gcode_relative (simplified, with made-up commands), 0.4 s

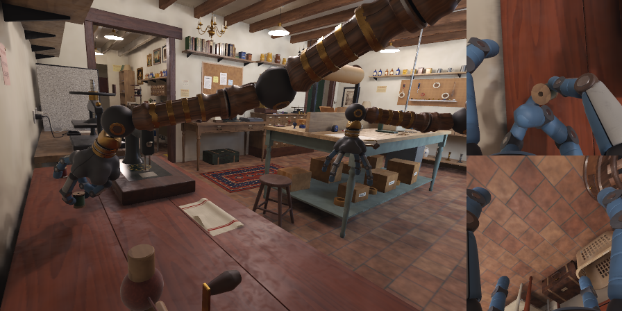R 554 -279 52, 0 0 -100, 0 100 0, 195, tips 0 -110 179, 109 0 179, 0 109 179, -109 0 179. L 802 742 65, 47 33 -82, 58 -82 1, 25, tips 0 22 180, 97 0 179, -1 -22 180, 26 0 114. Camera 0 778 362, 78 -58 -22, -58 -81 5

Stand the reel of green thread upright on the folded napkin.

T1 G91 G1 X-0.1 Y-0.4 Z-0.1
T2 G91 G1 X-46.0 Y-74.3 Z8.6 A0.0 B0.0 C0.0 S9.8
T2 M100 (thumb) 0.0 -3.7 -2.0
T2 M100 (middle) 2.2 1.7 -0.9
